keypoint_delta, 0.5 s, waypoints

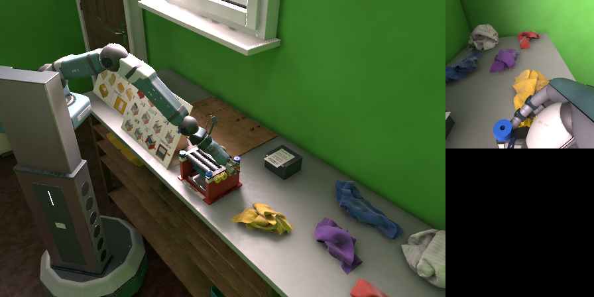R 66 899 1125, 60 71 36, 39 14 -91, 22, tips 12 30 123, 20 55 123, 0 78 127. Base. Camera 1890, 1 59 80, 100 -2 0

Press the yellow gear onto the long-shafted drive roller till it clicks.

R499502500495499512505503489t500491501i500511501m500508500 B500500500
